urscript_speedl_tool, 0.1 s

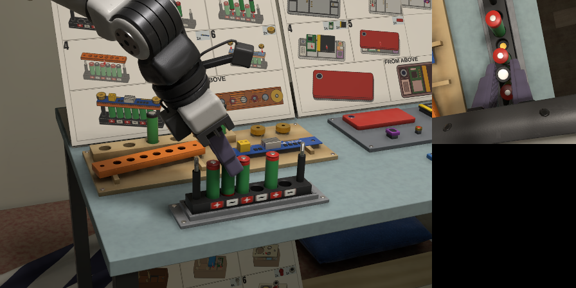R 23 364 750, 45 87 17, 35 0 -94, 17. Base. Camera 438, 1 41 91, 100 -1 0

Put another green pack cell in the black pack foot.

speedl(in_tool([-0.009, -0.001, 0.018, 0.00, 0.00, 0.00]), a=5)
rq_move(255)
set_base([0.000, 0.000, 0.00])
